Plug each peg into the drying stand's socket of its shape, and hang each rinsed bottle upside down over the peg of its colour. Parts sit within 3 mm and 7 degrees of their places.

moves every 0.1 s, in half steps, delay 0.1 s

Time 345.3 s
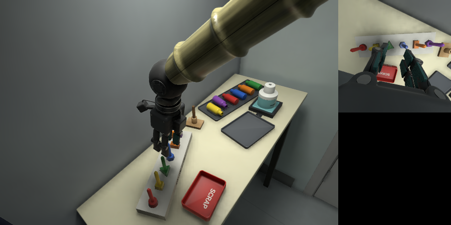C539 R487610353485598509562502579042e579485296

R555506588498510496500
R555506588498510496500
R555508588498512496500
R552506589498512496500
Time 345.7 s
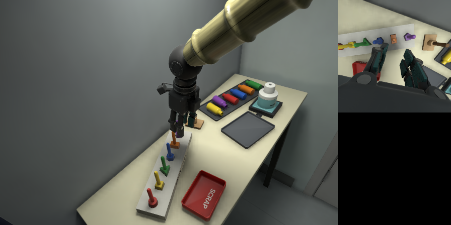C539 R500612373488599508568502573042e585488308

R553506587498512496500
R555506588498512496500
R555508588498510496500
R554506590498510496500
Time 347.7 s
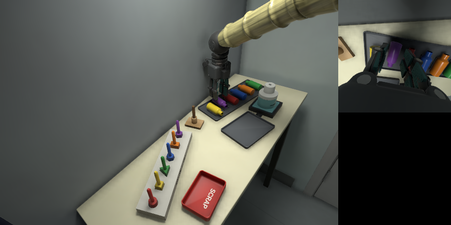C539 R541631439500600500588500547042e597519348

R498498499
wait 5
R499498497
hold
hold
hold
R501518498500498500500
R502536497497496501500
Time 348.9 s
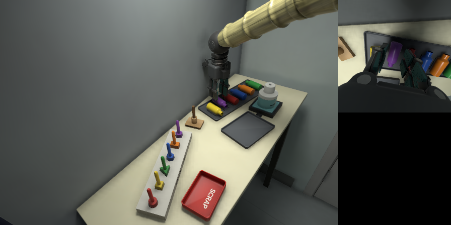C539 R541631439500600500588500547042e597519348

R501542498
R500536500
R498522499
R499510497
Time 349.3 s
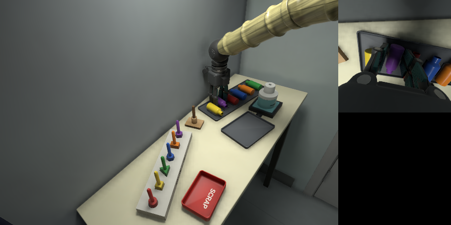C539 R541640439500600499588501548042e596523350

hold
hold
R500498500500500500487
hold
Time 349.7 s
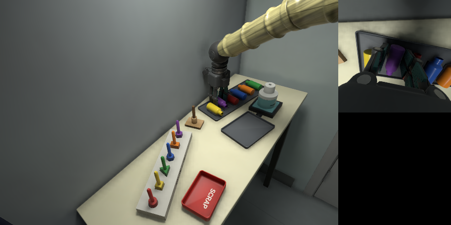C539 R541641439500600499588501548042e596524350

R501500498
hold
hold
R500500500500500500495
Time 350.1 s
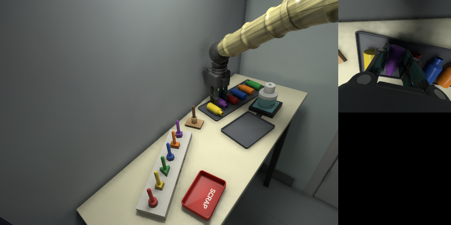C539 R541641439500600499588501548032e596524351

hold
hold
R498480499502500501500
R498460499503498502500
R493444491513496510500
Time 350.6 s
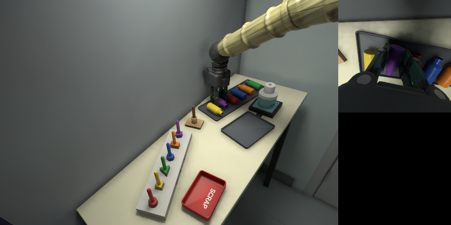C539 R541640439499600499588501548032e596523350

R488442486521492519500
R482444480525490524500
R476452474526492527500
R468458467526492527500
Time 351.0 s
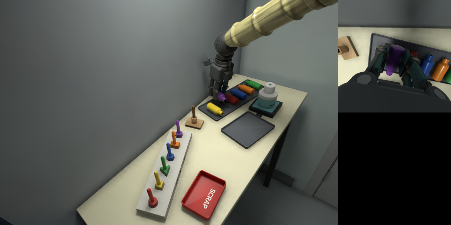C539 R538628437487598513585504553032e603508344

R463462460525490524500
R461464456525490524500
R459468455524490526500
R458470452524490526500
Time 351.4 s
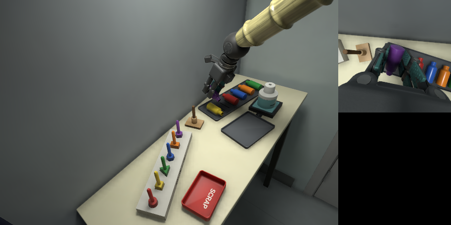C539 R531619428467589530579509560032e611495338

R457472451524492526500
R453472449524492526500
R453472449527490525500
R455472450527490525500
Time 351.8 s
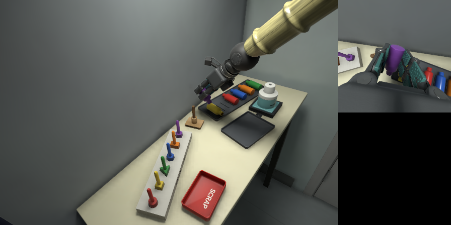C539 R521613418449574543573511567032e616489334

R455472450524490526500
R456472449524490526500
R458472450527490525500
R455474450527490525500
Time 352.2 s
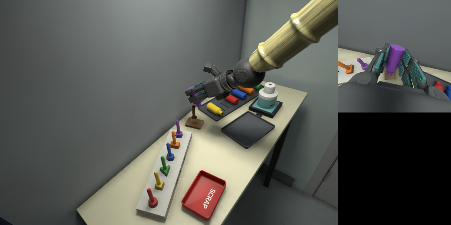C539 R511607407433553552566510575032e618488334

R455474450526490527500
R458478452526490527500
R462484454524490526500
R465492461525490524500
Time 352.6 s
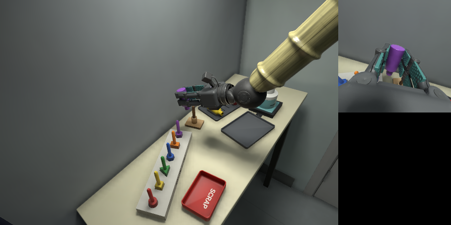C539 R502601395421528555558506581032e615490335

R468500467524492523500
R478510478518494520500
R488516488514494515500
R496524495509496508500
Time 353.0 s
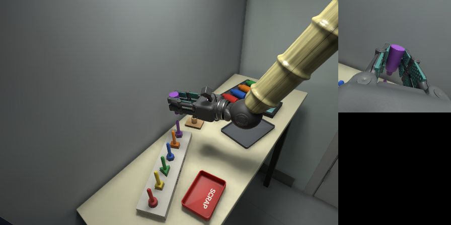C539 R495600388415505553553502585032e609498339

R499526497
R500518500
R500508500
R500504500
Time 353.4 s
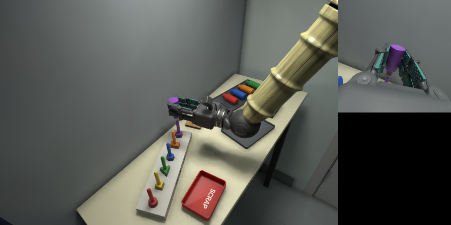C539 R494605387414500551551500586032e606503342

R500502500
hold
hold
hold
R502506497
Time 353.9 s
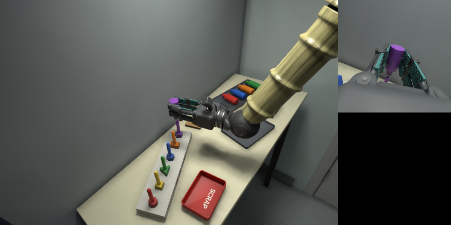C539 R494606388414500551551500586032e606504342

R506514494
R505518496
R501524498
R498538499
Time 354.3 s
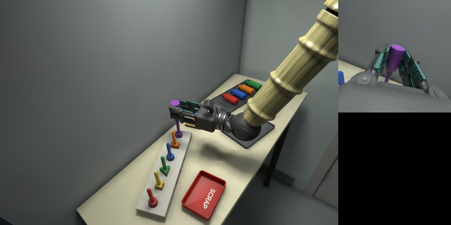C539 R495608387414500551551500586032e605505343

R498554499
R500558500
R500554500
R501536498
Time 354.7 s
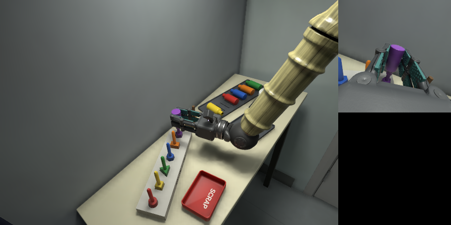C539 R495619387414500551551500586032e600513346

R501518498
R501506498
R499502497
hold
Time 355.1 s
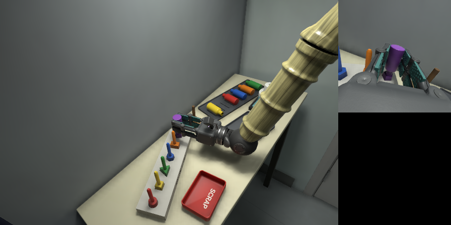C539 R495624387414500551551500586032e598517348

hold
hold
R500500500500500500510
hold
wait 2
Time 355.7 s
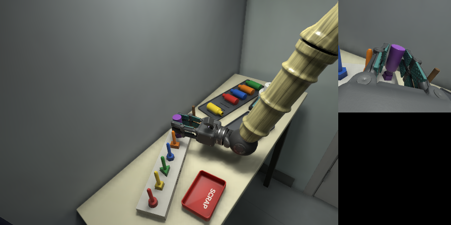C539 R495624387414500551551500586043e598517348

hold
hold
hold
hold
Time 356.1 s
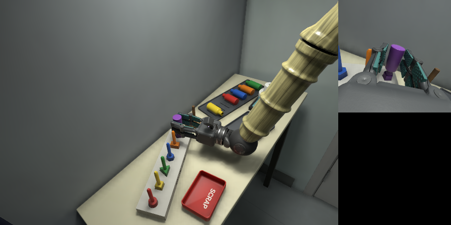C539 R495624387414500551551500586042e598517348

hold
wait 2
R498484499505496496500
R498464499511490490500
R501442498516486484500
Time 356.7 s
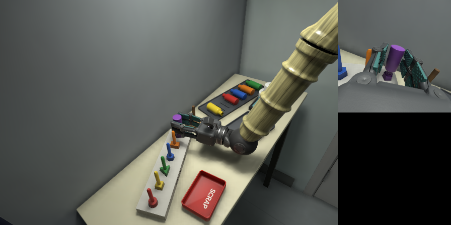C539 R495623387413501550550498587042e598516347

R500428496521482480500
R499422497522480478500
R500422500524480479500
R503426502524480479500
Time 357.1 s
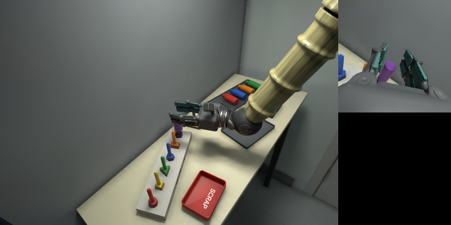C539 R495609386408507539537479590042e602501338

R507432504522480478500
R513442510522480478500
R517452515524480479500
R524464519524480479500
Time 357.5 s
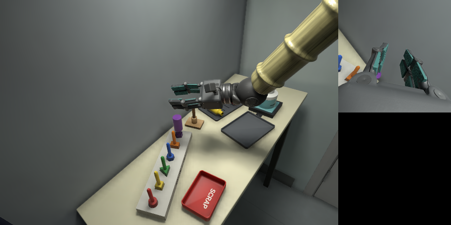C539 R497594388405516527518458589042e609488330

R530472524522480478500
R537482528523480476500
R541492533525480477500
R548502537524480479500
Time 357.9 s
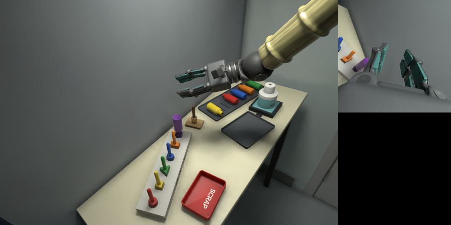C539 R503587393405529516496441581042e616483327

R554510543522480478500
R557516545522480478500
R559520546524480479500
R559522546524480479500
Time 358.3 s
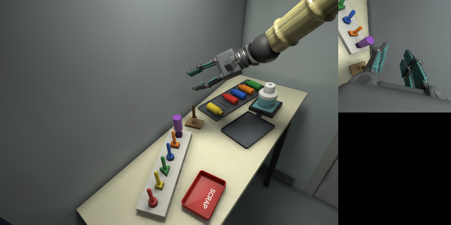C539 R515589402409542508474430567042e618482327

R559520546525482477500
R559520546525482477500
R559520546522480478500
R560520549522480478500
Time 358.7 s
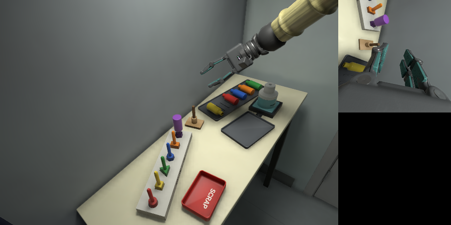C539 R529594412417555504453426548042e615484328

R560522549525480477500e489514510
R559520546525480477500
R561520547524482479500
R561522547524482479500
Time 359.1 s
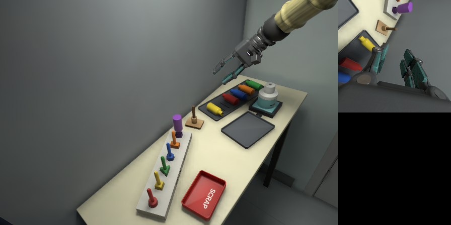C539 R542599423427568502434429525042e612487330

R561522547523480476500
R560518549523480476500
R559520546524482479500e495516516
R559520546524482479500e500514516
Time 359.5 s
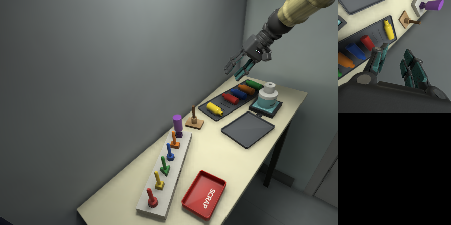C539 R556604434439579505421439502042e609492333

R562520548525480477500e495518513
R561520547525480477500e493518512
R558518548525482477500e495518513
R557520545525482477500e496516514
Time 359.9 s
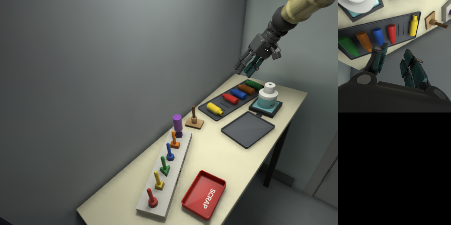C539 R570608445451586512414454480042e608496337

R556524542524480479500
R554526543522480478500
R551532539523480476500
R541538533525482477500
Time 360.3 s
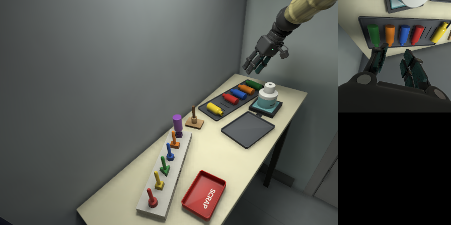C539 R582614455463591521412474460042e608500340

R533538526524484479500
R521538515519486483500
R510536506514488488500
R505532503509494493500e504508509
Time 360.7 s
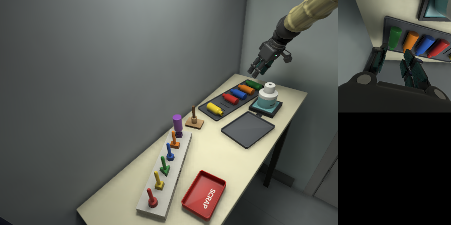C539 R590622461474591532416495445042e607504343

R500526500504498498500e506508510
R499516497e503508506
R499508497e501504503
R499502497e499502502
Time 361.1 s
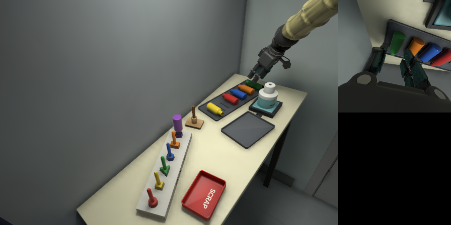C539 R591628462476591535418500443042e608506345

hold
hold
hold
hold
R501516498
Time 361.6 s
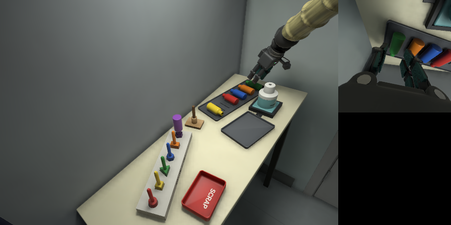C539 R590629462475591535418500443042e607506345

R504536498501500498500
R504544498
R501538498
R499522497
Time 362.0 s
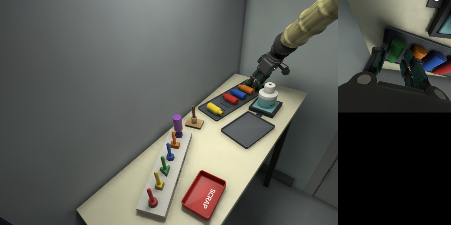C539 R591637462476591535418500443042e608509347

R499510497
hold
hold
R500498500500500500486
